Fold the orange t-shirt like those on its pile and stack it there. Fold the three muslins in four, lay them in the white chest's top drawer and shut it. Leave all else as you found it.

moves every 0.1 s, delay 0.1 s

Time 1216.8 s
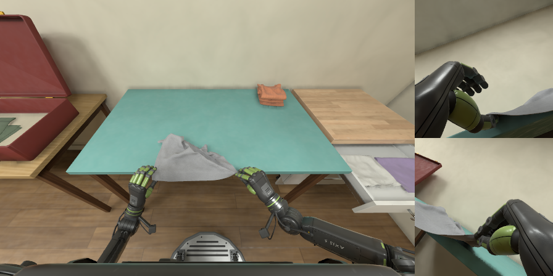C548 R532632321446547570471412537000t513544624i522548625m504548626r488547622l472549609e620597242 L444634324539497592501600502046t515485625i521424625m504424625r488423621l473420609e420626216 E500548

L499502500t500496500i500505500m500505500r500504500l500504500
L499503500t500495500i500505500m500505500r500504500l500504500
L500503501t500495500i500505500m500505500r500504500l500504500
L500502501t500495500i500505500m500505500r500504500l500504500
L499503500t500495500i500505500m500505500r500504500l500505500
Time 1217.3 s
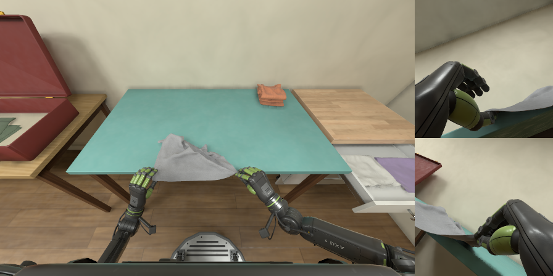C548 R532632321446547570471412537000t513544624i522548625m504548626r488547622l472549609e620597242 L444636324539498592501600502033t515479625i521431625m504431625r488429621l473426609e420626217 E500548

L499503500499500501500t500495500i500505500m500505500r500504500l500505500
L500502500t500495500i500505500m500505500r500504500l500505500
L500502500t500494500i500505500m500505500r500504500l500505500
L499503500t500494500i500505500m500505500r500504500l500505500
L499503500t500495500i500505500m500505500r500504500l500506500
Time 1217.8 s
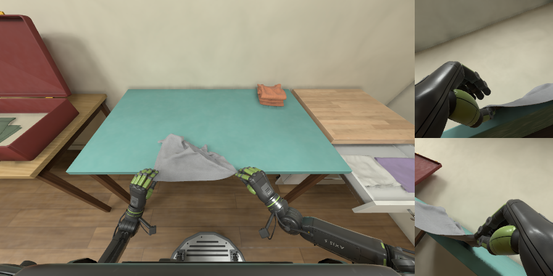C548 R532632321446547570471412537000t513544624i522548625m504548626r488547622l472549609e620597242 L444637324539499592500600501018t515472625i521439626m504439625r488435621l472433609e420626217 E500548

L499503500499500500500t500494500i500506500m500505500r499504500l500506500
L500503500t500494500i500506500m500505500r499504500l500506500
L500503500t500494500i500506500m500505500r500504500l500506500
L499502501t500494500i500506500m500505500r500504500l500506500
L499501501t499494500i500506499m500505500r500504500l500506500
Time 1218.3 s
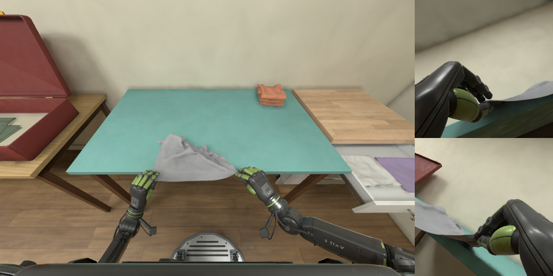C548 R532632321446547570471412537000t513544624i522548625m504548626r488547622l472549609e620597242 L443639324539500592500600500001t516463625i521447626m504446626r487441621l472442609e420626218 E500548

Lt499493499i500506498m500506499r500504500l500506500
Li500504499m500503499r500506500l501505500
Lt501489496i499507497m500503498r500508500
Lt502482493i498510496m500504497
Lt503478492i498513495m501506497
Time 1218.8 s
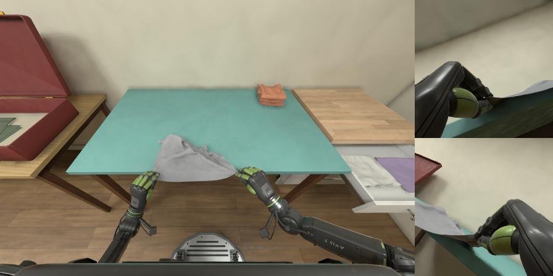C548 R532632321446547570471412537000t513544624i522548625m504548626r488547622l472549609e620597242 L443639324539500592500600500000t514462626i522449626m504450626r487448621l472450610e420626218 E500548

Lt503478492
hold
hold
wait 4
R500496502 L500494501497501501500
R500493503500502501500 L500487502494502502500
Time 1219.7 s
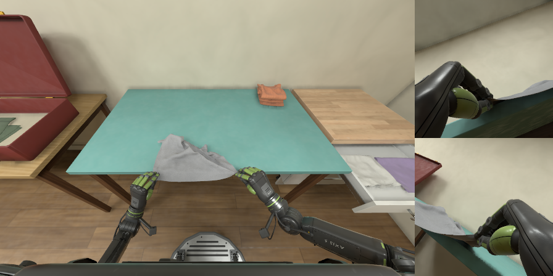C548 R532632321446547570471412537000t513544624i522548625m504548626r488547622l472549609e620597242 L443639324539500592500600500000t514461625i522449626m505450626r487453621l473451610e420626218 E500548

R500490504501503501500 L500481503492502503500
R499488505501503501500 L500477504491503504500
R499487506500504501500 L500475505491503504500
R499485508500504501500 L501475506491502504500
R500484509499503501500 L501476507491502504500
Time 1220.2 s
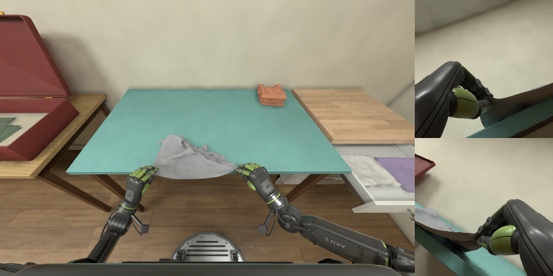C548 R532627323449545573474411537000t513544624i522548625m504548626r488547622l472549609e620597241 L444630326543516589494599485000t514461625i522449626m505450626r487453621l473451610e411620212 E500548

R500483510499504500500 L501477509491502504500
R500483511499505500500 L501478511492501504500
R500481512499505500500 L501477512492501503500
R501480512499504500500 L501477513492502503500
R501480513498503500500 L501478513492502503500
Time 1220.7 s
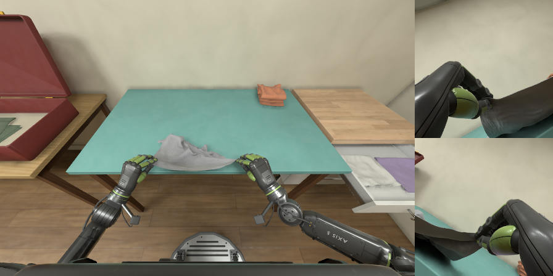C548 R532617329454546576478411541000t513544624i522548625m504548626r488547622l472549609e620598241 L445618330544534583486594469000t514461625i522449626m505450626r487453621l473451610e400614212 E500548

R501480514498503500500 L501479514492502502500
R501479514498503500500 L501478514493501502500
R501479513498502500500 L501479513494501503500
R502479512498501500500 L502478513494501503500
R502479512498500500500 L502478513494501502500
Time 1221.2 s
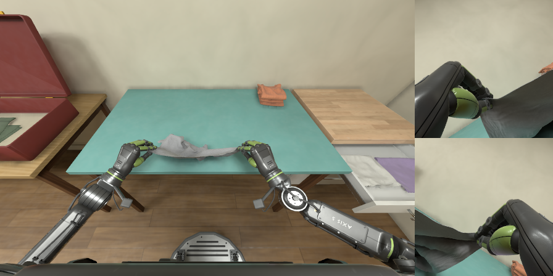C548 R533606336458549576480413545000t513544624i522548625m504548626r488547622l472549609e620597245 L445607337544548576480588457000t514461625i522449626m505450626r487453621l473451610e387606222 E500548

R502480512497499500500 L502478512494501501500
R501479512497499500500 L501478512494501502500
R501479512496499499500 L501478511494501502500
R502479512496500499500 L502478511495500502500
R502478511496500499500 L502478511495500502500
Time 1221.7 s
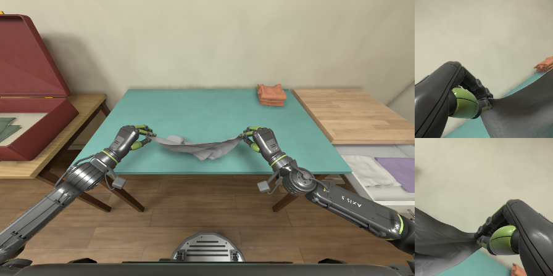C548 R533595343457554572479416550000t513544624i522548625m504548626r488547622l472549609e623590254 L446595344544558568476581447000t514461625i522449626m505450626r487453621l473451610e377594236 E500548

R501478511495499499500 L502478511495500502500
R502478511494499498500 L501477511495500501500
R502479511494499498500 L501478511496500501500
R502478511494500498500 L501478511496500501500
R502477511494500498500 L501478510496500501500
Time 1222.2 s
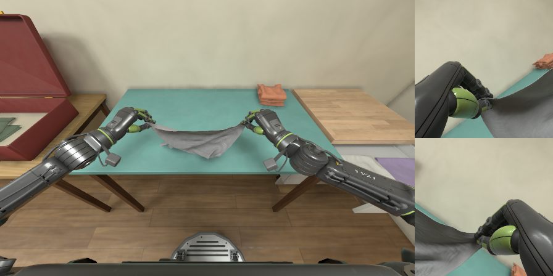C548 R534584349458562566475422558000t513544624i522548625m504548626r488547622l472549609e625579263 L447584350542566562473575439000t514461625i522449626m505449626r487453621l473451610e371581248 E500548

R502478510494499498500 L501478509497500501500
R501483507495499499500 L501483507498500501500e499488512
R501487505496500499500 L501488505498500501500e500491510
L501493502e500496505
R500497499
